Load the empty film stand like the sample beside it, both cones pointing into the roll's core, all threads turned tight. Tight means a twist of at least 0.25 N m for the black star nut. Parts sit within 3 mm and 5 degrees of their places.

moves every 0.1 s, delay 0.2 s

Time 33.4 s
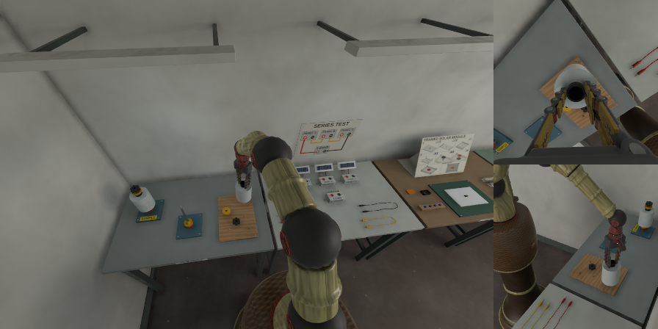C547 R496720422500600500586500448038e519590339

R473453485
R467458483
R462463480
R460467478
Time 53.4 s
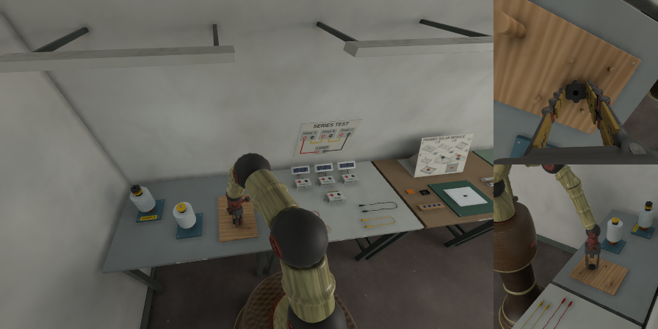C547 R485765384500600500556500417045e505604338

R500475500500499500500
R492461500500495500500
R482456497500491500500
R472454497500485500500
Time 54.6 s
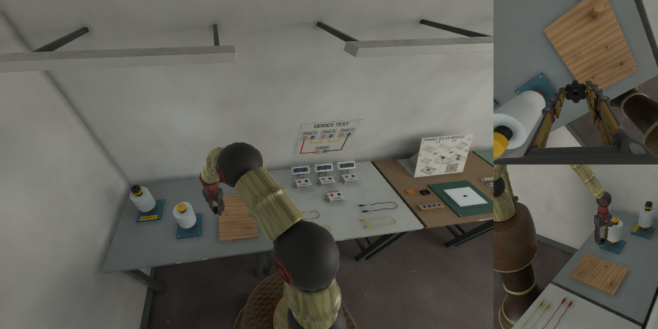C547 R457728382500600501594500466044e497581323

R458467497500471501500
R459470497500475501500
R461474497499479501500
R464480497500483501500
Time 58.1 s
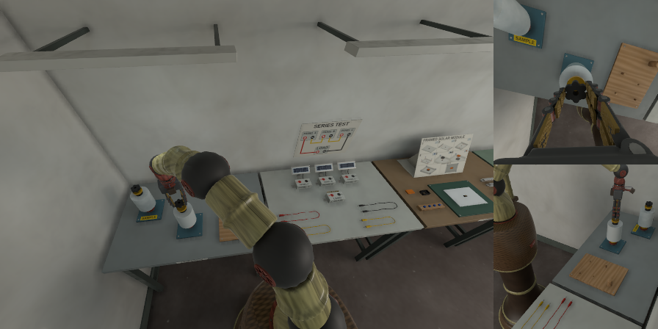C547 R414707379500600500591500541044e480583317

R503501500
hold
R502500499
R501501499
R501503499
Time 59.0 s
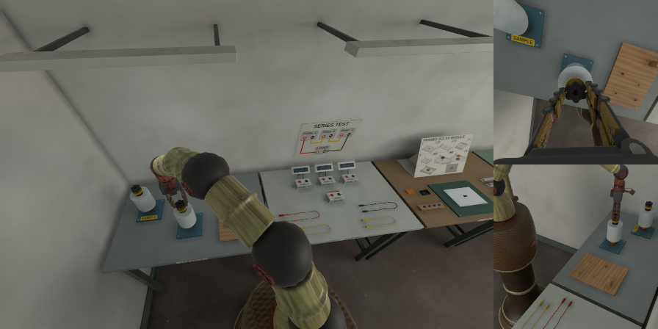C547 R414710380500600500591500541044e479584318

hold
hold
hold
hold
R501498499500503501500
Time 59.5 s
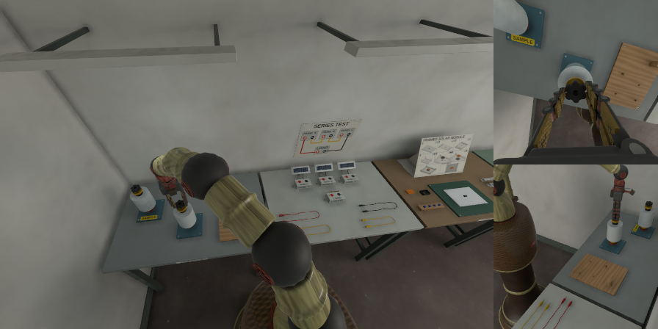C547 R414710380500600500591500541044e479584318

R501498499500519501500
R501498499500537500500
R501498499500551500500
R501498499501558500500
R501498499501561500500
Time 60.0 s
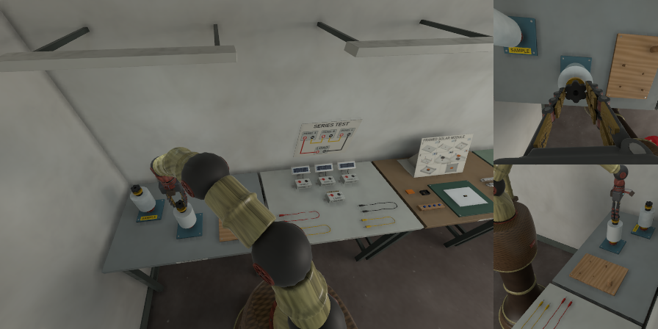C547 R414710380500600500599500516044e479584318

R501498499501562500500
R500498499501562500500
R500498499501562500500
R500498499501561499500
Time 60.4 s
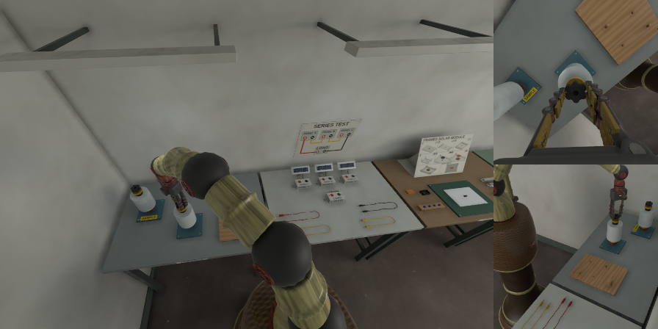C547 R414710379500600500576500435044e479584318

R500498499501561499500
R500498499501561499500
R501498499501562500500
R501498499501562500500
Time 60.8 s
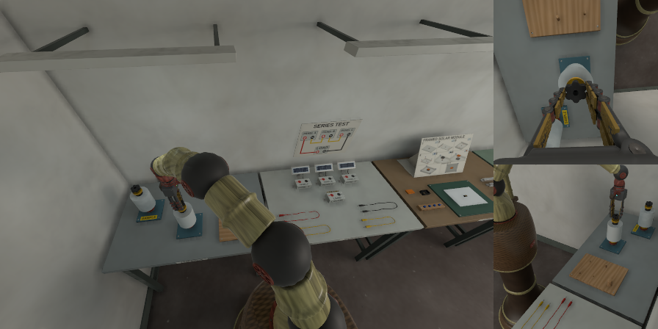C547 R414710379500600500497500400044e478584318

R501498499501562499500
R501498499501561499500
R501498499501561499500
R501498499501561499500
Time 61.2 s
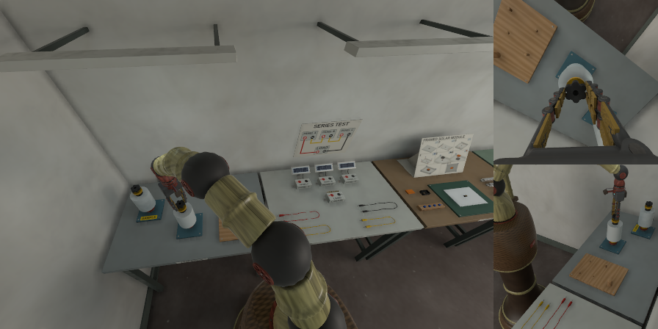C547 R414710380499600500420499440044e479584318

R501498499500562499500
R501498499500562499500
R501498499500562499500
R501498499500561499500
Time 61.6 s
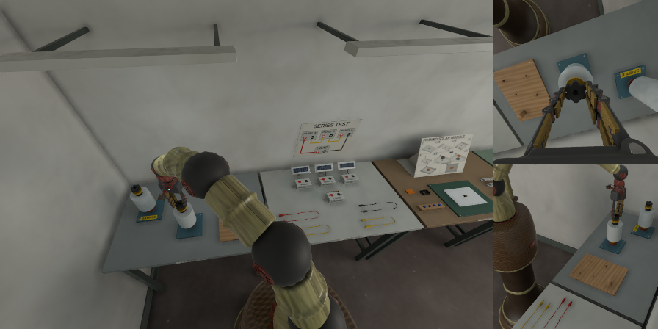C547 R414710380499600500403499525044e479584318

R501498499500561499500
R501498499500562499500
R501499499500561499515
R501499499500556499500
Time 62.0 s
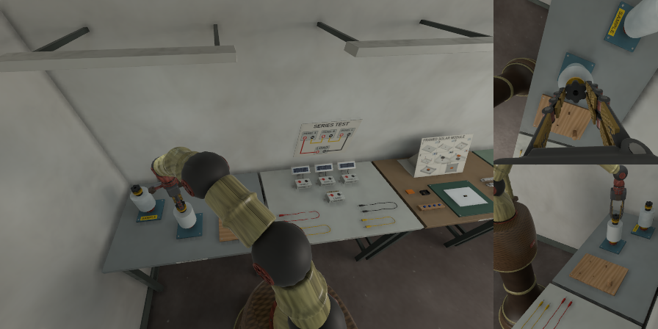C547 R414710380499600500469499595044e479583318

R501498499499547499500
R501498499499529499500
hold
hold
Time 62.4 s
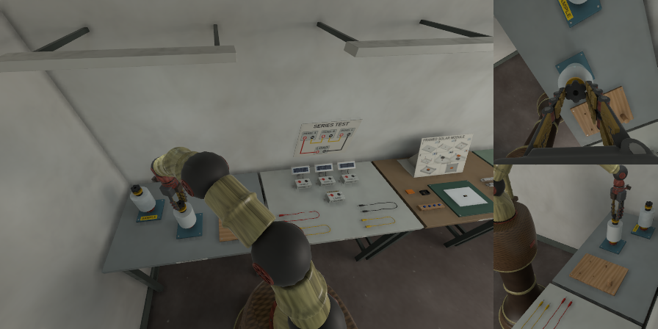C547 R414710380499600500536500593044e479583318

hold
R503498499
hold
hold
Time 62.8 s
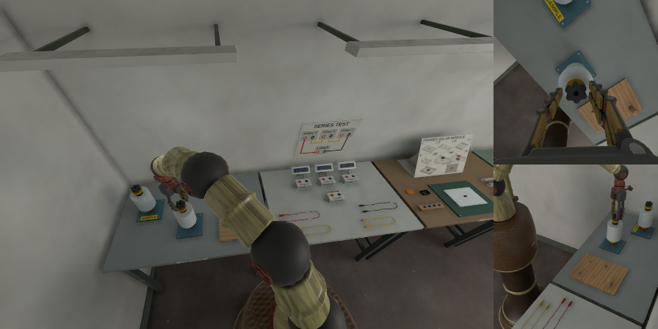C547 R414710380500600500545500589059e479584318

hold
R501498499500487501500
R501498499500472501500
R502498499500456500500
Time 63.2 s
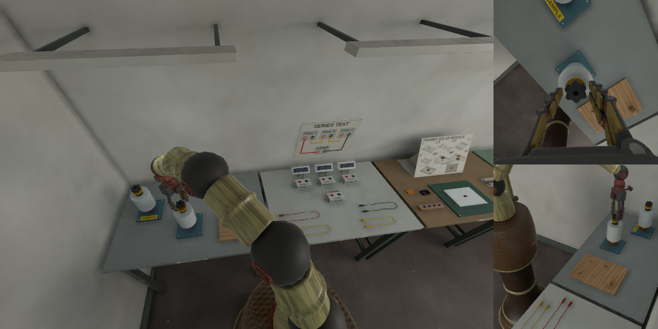C547 R414710380500600500543500590059e479584318

R502498499500446500500
R501498499500441500500
R502498499500440501500
R502498499500440501500
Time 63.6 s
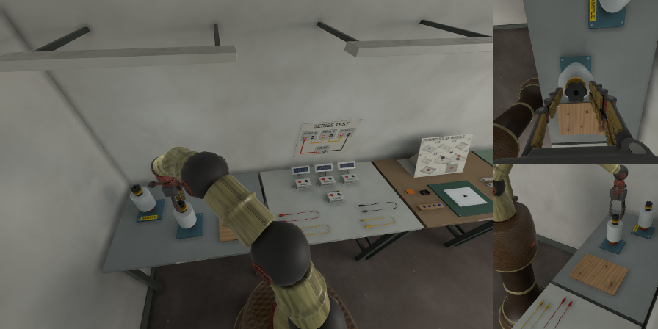C547 R414710379500600500468500595059e479584318

R502498500500441500500
R501497500500440500500
R501498499499440500500
R502498499499440500500
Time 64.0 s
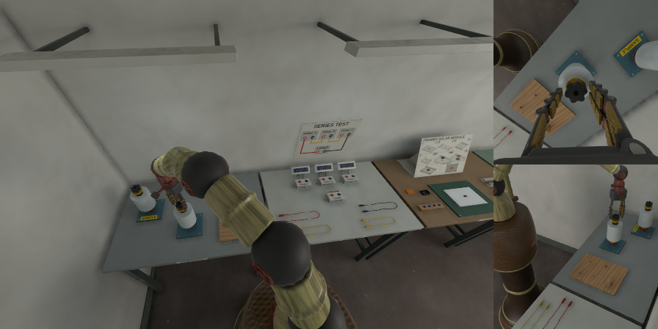C547 R414710380500600500411500546059e479583318

R502498499500440500500
R502498499500440500500
R501498499500440500500
R501498500500440500500
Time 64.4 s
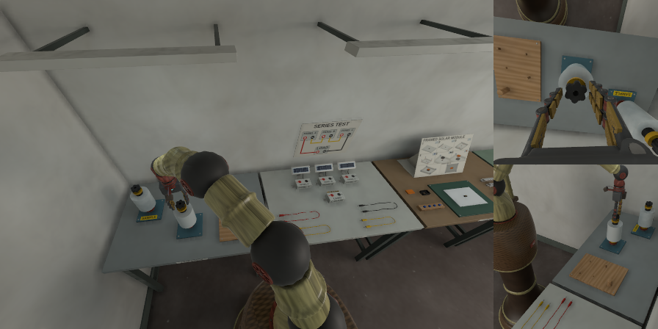C547 R414710379500600500413500452059e479583318

R501497500500440501500
R502498499499441500500
R502498499500441500500
R501498499500440500500
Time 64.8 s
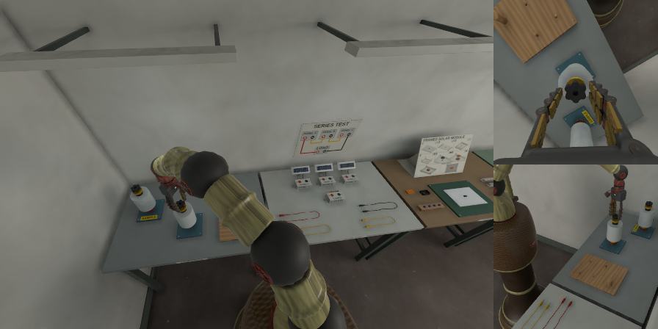C547 R414710380500600500470500404059e479583318

R501498499500440501500
R502498499499440500500
R502498500500440500500
R501498500500440500500
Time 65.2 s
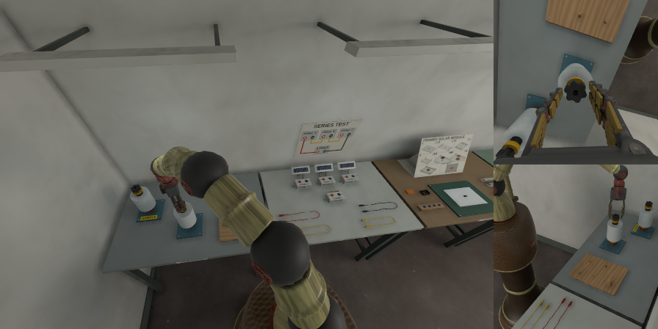C547 R414710379500600500554500416059e479583318

R502498499500442501494
R502498499499451500500
R502498499500465500477
R501498499500493500500
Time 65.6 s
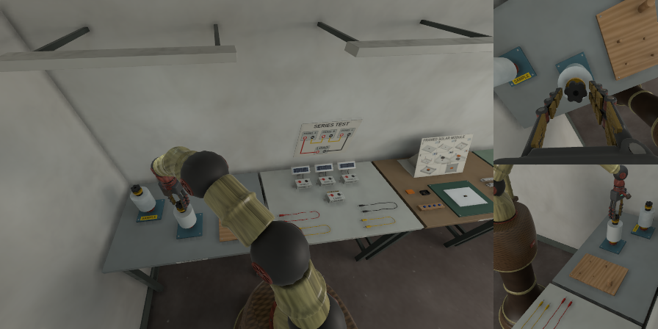C547 R415710380500600500599500485059e479583318

R501498499500520500500
R502498499500542500500
R502498499501554500500
R502498499501559500500
